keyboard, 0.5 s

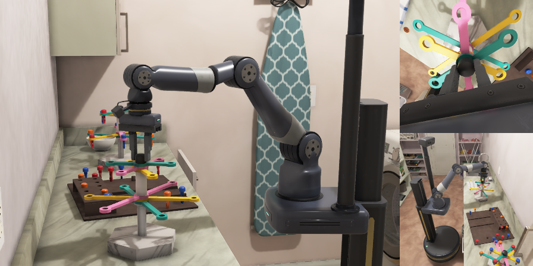R -165 362 1510, 1 100 -1, -93 1 36, 31. Base. Camera 633, 0 19 98, 100 0 0

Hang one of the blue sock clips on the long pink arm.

> z13
